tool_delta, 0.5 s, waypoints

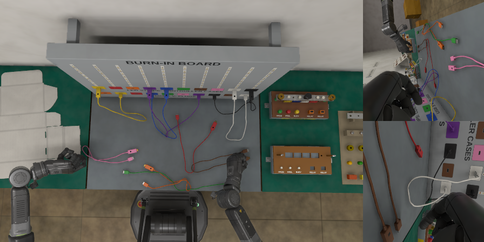R 287 1208 -20, 72 63 29, -36 -2 93, 16, tips 15 25 124, 16 69 126, 6 44 74, -10 40 66, -22 39 60. L -417 1112 13, 35 59 73, -90 0 44, 16, tips 17 -25 106, 17 -69 108, 6 -43 74, -10 -40 66, -21 -39 60. Base. Camera 1275, 1 99 13, 100 -1 0

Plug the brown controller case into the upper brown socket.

R528495524510494505501t500502500i500498500m500500500r500500500l500500500 L500500500500500500501t500500500i500500500m500500500r500500500l500500501
